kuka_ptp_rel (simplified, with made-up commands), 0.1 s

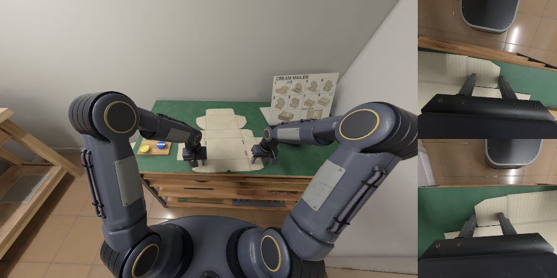R joints 2 31 -5 107 -23 42 7, 446 -248 14, 1 4 -100, -8 100 4, 51. L joints -23 39 -6 109 -21 39 41, 421 76 14, 0 -5 -100, -8 100 -5, 51. Torso joints 465. Base. Camera 49 2 655, 65 2 -76, 3 -100 0

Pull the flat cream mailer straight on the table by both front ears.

R: PTP_REL {A1 -0.68, A2 -1.28, A3 -0.65, A4 2.58, A5 -0.33, A6 -1.49, A7 1.79}
R: GRIP(49.9)
L: PTP_REL {A1 0.03, A2 -0.58, A3 0.08, A4 0.96, A5 -0.48, A6 -0.23, A7 -0.77}
L: GRIP(50.5)
